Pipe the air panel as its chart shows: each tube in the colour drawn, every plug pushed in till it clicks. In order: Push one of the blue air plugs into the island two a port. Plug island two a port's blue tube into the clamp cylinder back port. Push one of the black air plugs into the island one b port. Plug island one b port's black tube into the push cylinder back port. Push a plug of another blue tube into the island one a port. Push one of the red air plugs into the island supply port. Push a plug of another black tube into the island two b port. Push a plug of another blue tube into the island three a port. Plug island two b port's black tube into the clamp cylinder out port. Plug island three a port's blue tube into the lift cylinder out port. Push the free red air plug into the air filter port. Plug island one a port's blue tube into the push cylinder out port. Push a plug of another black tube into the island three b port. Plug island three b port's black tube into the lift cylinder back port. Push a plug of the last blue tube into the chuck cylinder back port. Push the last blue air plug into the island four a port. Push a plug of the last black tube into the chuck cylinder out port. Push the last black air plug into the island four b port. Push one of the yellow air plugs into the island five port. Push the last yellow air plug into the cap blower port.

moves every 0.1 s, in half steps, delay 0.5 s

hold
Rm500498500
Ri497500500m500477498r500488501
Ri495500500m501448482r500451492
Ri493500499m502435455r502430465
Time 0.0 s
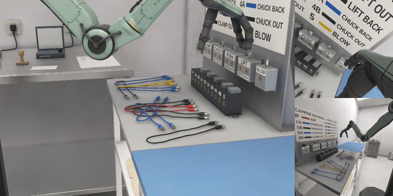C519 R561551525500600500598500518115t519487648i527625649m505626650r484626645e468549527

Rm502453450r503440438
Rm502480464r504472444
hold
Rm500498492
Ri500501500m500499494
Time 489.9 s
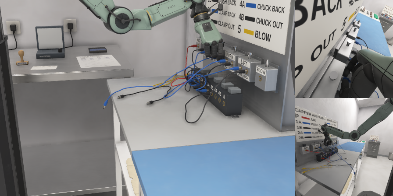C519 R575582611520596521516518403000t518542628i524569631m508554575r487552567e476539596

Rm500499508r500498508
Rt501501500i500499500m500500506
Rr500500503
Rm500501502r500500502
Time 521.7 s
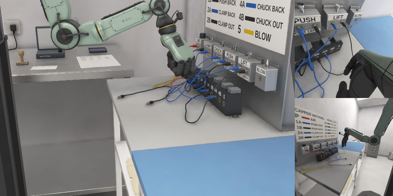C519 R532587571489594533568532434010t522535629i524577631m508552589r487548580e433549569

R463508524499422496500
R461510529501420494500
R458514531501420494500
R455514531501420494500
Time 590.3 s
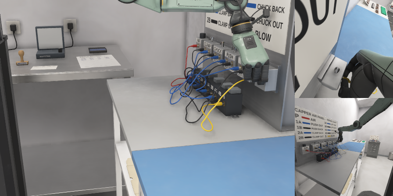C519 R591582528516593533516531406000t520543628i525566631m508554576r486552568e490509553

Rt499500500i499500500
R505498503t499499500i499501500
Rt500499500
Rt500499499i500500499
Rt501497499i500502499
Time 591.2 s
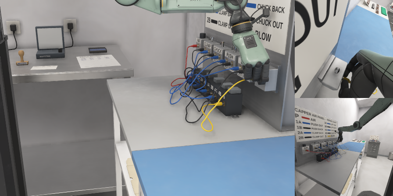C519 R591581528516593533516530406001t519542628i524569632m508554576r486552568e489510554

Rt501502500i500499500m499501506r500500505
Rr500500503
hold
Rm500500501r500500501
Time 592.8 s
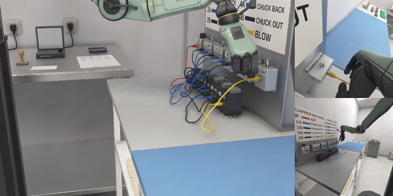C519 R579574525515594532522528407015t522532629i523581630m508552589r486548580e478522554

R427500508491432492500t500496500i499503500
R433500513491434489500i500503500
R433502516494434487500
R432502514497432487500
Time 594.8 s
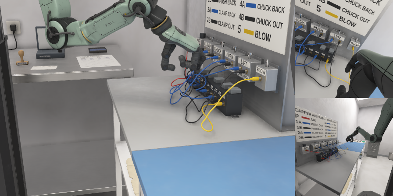C519 R531573527499598520600500502026t522524629i522588631m508552589r486548580e433546554

hold
hold
hold
hold
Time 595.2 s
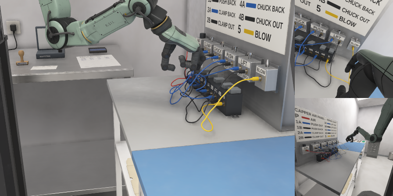C519 R531573527499598520600500502026t522524629i522588631m508552589r486548580e433546554

done
